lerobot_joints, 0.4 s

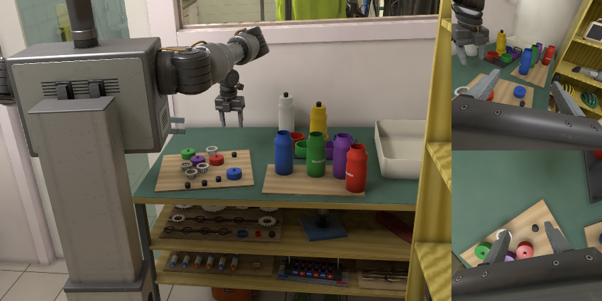R joints 90 28 -114 67 -64 3 -32, 643 -318 134, 11 -3 -99, -29 -96 0, 64. L joints 63 17 -109 113 15 -19 -122, 399 -156 233, 18 -97 -18, -98 -18 0, 96. Torso joints 927. Base. Camera -1134 -446 830, 91 8 -41, 6 -100 -7
{"right_j1.pos": 90.1, "right_j2.pos": 28.0, "right_j3.pos": -114.2, "right_j4.pos": 67.5, "right_j5.pos": -63.9, "right_j6.pos": 3.4, "right_j7.pos": -31.5, "right_grip.pos": 58, "left_j1.pos": 63.4, "left_j2.pos": 17.3, "left_j3.pos": -108.8, "left_j4.pos": 112.8, "left_j5.pos": 15.2, "left_j6.pos": -18.6, "left_j7.pos": -122.3, "left_grip.pos": 87, "t1.pos": 926.8, "forward.pos": 0.0, "left.pos": 0.0, "turn_left.pos": 0.0}

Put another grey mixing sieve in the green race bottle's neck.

{"right_j1.pos": 84.2, "right_j2.pos": 16.6, "right_j3.pos": -114.4, "right_j4.pos": 57.0, "right_j5.pos": -64.0, "right_j6.pos": 8.7, "right_j7.pos": -33.7, "right_grip.pos": 58, "left_j1.pos": 63.4, "left_j2.pos": 17.2, "left_j3.pos": -108.8, "left_j4.pos": 112.8, "left_j5.pos": 15.2, "left_j6.pos": -18.6, "left_j7.pos": -122.4, "left_grip.pos": 87, "t1.pos": 926.8, "forward.pos": 0.1, "left.pos": 0.0, "turn_left.pos": 0.0}
